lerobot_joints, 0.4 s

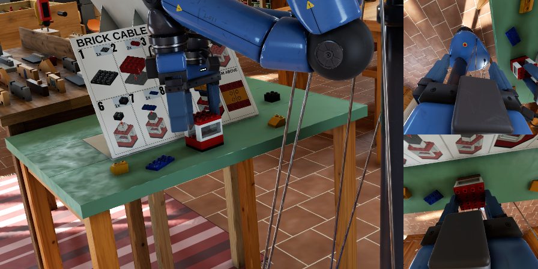R joints -40 1 103 0 -104 57, 360 17 77, 0 0 -100, -29 -96 0, 63. L joints 5 -29 142 0 -113 35, 244 230 153, 0 0 -100, 64 -77 0, 94. Torso joints 717. Base. Camera -399 967 460, 59 -73 -34, -80 -59 -10
{"right_j1.pos": -39.8, "right_j2.pos": 1.4, "right_j3.pos": 102.7, "right_j4.pos": -0.2, "right_j5.pos": -103.9, "right_j6.pos": 56.9, "right_grip.pos": 67, "left_j1.pos": 5.2, "left_j2.pos": -28.7, "left_j3.pos": 142.1, "left_j4.pos": 0.1, "left_j5.pos": -113.4, "left_j6.pos": 34.9, "left_grip.pos": 100, "t1.pos": 716.9, "forward.pos": 0.0, "left.pos": 0.0, "turn_left.pos": 0.0}

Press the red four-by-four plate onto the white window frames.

{"right_j1.pos": -39.8, "right_j2.pos": 1.4, "right_j3.pos": 102.5, "right_j4.pos": -0.2, "right_j5.pos": -103.7, "right_j6.pos": 56.9, "right_grip.pos": 80, "left_j1.pos": 5.2, "left_j2.pos": -28.6, "left_j3.pos": 142.0, "left_j4.pos": 0.1, "left_j5.pos": -113.4, "left_j6.pos": 34.9, "left_grip.pos": 100, "t1.pos": 717.3, "forward.pos": 0.0, "left.pos": 0.0, "turn_left.pos": 0.0}
